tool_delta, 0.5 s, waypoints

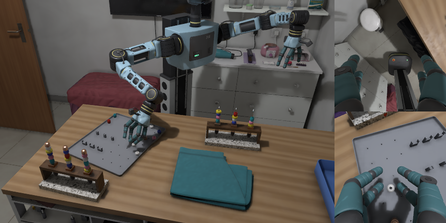R -169 750 1002, -49 76 -43, -66 0 75, 26, tips 19 -21 131, 19 21 131, -19 22 131, -19 -22 131. L 623 517 1342, 0 100 0, -78 0 -62, 112, tips 19 66 131, 19 -66 131, -19 -66 131, -19 66 131. Base. Camera 1657, 0 52 86, 100 0 0

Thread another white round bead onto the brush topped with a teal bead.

R481501517t500500500i500500500m500500500r500500500 L500500500500500500500 B500500500
